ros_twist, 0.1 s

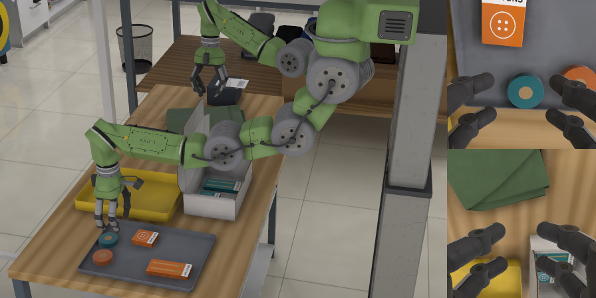R 502 -306 222, 1 14 -99, -100 0 -1, 28, tips 18 -22 146, 18 22 146, -18 22 146, -18 -22 146. L 624 227 80, -2 -1 -100, 0 100 -1, 49, tips 18 33 147, 18 -33 146, -18 -32 146, -18 33 146. Base. Camera -7 1570 1141, 21 -84 -50, -97 -24 -1

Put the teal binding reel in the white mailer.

right_twist: {linear: {x: 0.000, y: 0.000, z: 0.000}, angular: {x: 0.00, y: 0.00, z: 0.00}}
right_gripper: {position: 0.028}
right_thumb: {thumb_x: 0.000, thumb_y: 0.000, thumb_z: 0.000}
right_index: {index_x: 0.000, index_y: 0.000, index_z: 0.000}
right_middle: {middle_x: 0.000, middle_y: 0.000, middle_z: 0.000}
right_ring: {ring_x: 0.000, ring_y: 0.000, ring_z: 0.000}
left_twist: {linear: {x: 0.060, y: 0.018, z: -0.005}, angular: {x: 0.00, y: 0.00, z: 0.00}}
left_gripper: {position: 0.049}
left_thumb: {thumb_x: 0.000, thumb_y: 0.000, thumb_z: 0.000}
left_index: {index_x: 0.000, index_y: 0.000, index_z: 0.000}
left_middle: {middle_x: 0.000, middle_y: 0.000, middle_z: 0.000}
left_ring: {ring_x: 0.000, ring_y: 0.000, ring_z: 0.000}
cmd_vel: {linear: {x: 0.000, y: 0.000}, angular: {z: 0.00}}
